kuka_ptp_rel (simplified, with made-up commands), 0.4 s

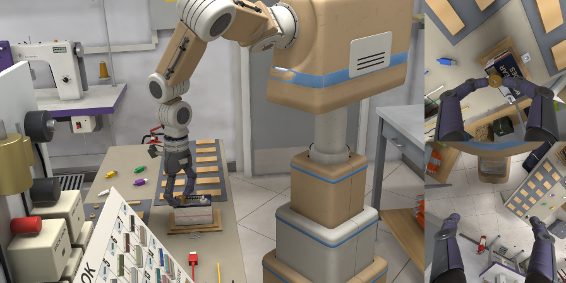R joints 149 -16 -129 51 63 106 -157, 283 30 527, 0 0 -100, 0 100 0, 126, tips 0 -74 146, 0 74 147. L joints 54 125 -109 122 -37 -5 -165, 16 564 77, 0 0 -100, 41 -91 0, 19, tips 0 19 130, 0 -17 131. Torso joints 613. Base. Camera -804 1058 623, 75 -55 -38, -61 -79 -6

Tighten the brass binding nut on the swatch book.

R: PTP_REL {A1 0.10, A2 0.04, A3 -0.01, A4 0.14, A5 0.10, A6 -0.07, A7 0.10}
L: PTP_REL {A1 0.04, A2 0.07, A3 -0.07, A4 0.03, A5 0.04, A6 -0.01, A7 -0.07}
L: GRIP(33.9)
L: SET_thumb({thumb_x 0.0, thumb_y 6.0, thumb_z 0.1})
L: SET_index({index_x 0.0, index_y -6.9, index_z 0.5})
